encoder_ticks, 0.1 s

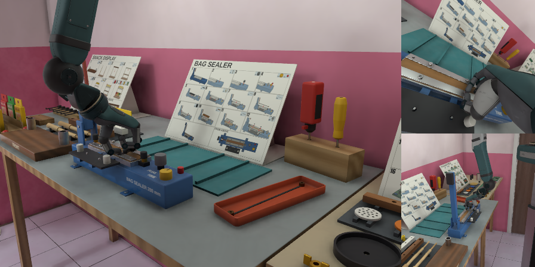R joints 56 83 114 -56 12, 300 -318 870, 12 3 -99, 42 -91 2, 0, tips 17 36 106, 20 54 108, 7 44 71. Torso joints 934. Base. Camera -498 -459 1138, 96 -5 -26, -6 -100 -1
2685,2992,3344,1414,2179,0,17,36,106,20,54,108,7,44,71,934,0,0,2048

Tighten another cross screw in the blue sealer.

2685,2994,3342,1413,2178,0,19,35,105,19,57,107,7,44,70,934,0,0,2048
